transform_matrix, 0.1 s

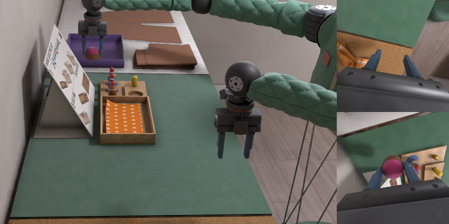R 920 -510 134, 1 0 -100, -99 11 -1, 54. L 649 429 182, 0 0 -100, -99 11 0, 59. Camera 1134 1622 891, -22 -88 -43, -97 22 6
right matrix: -0.110 -0.994 0.008 0.920 -0.994 0.110 0.004 -0.510 -0.005 -0.007 -1.000 0.134; gripper: 0.054
left matrix: -0.113 -0.994 0.001 0.649 -0.994 0.113 -0.003 0.429 0.003 -0.002 -1.000 0.182; gripper: 0.059

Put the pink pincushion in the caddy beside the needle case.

right matrix: -0.110 -0.994 0.003 0.899 -0.994 0.110 0.007 -0.486 -0.007 -0.003 -1.000 0.137; gripper: 0.047
left matrix: -0.113 -0.994 0.002 0.649 -0.994 0.113 -0.004 0.429 0.004 -0.002 -1.000 0.182
